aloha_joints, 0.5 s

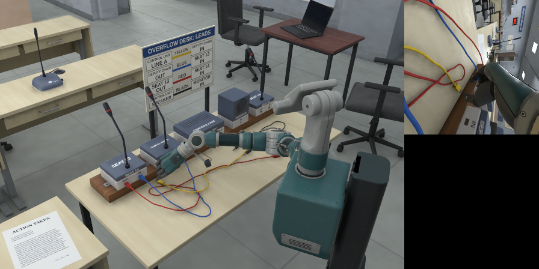R joints 44 51 -48 80 88 -42 -86, 663 -256 58, 61 -12 -79, 18 98 0, 17, tips 15 24 125, 15 69 125, 6 44 74, -10 40 66, -21 39 60. Torso joints 651. Base. Camera -28 891 1128, 34 -77 -55, -91 -41 0
[0.776, 0.894, -0.839, 1.392, 1.536, -0.739, -1.496, 0.18, 0.015, 0.024, 0.125, 0.015, 0.069, 0.125, 0.006, 0.044, 0.074, -0.010, 0.040, 0.066, -0.021, 0.039, 0.060, 0.651, 0.000, 0.000, 0.000]

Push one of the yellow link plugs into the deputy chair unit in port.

[0.737, 0.839, -0.830, 1.298, 1.566, -0.707, -1.612, 0.09, 0.015, 0.032, 0.124, 0.015, 0.063, 0.124, 0.006, 0.044, 0.073, -0.010, 0.040, 0.066, -0.021, 0.039, 0.059, 0.651, 0.000, 0.000, 0.000]
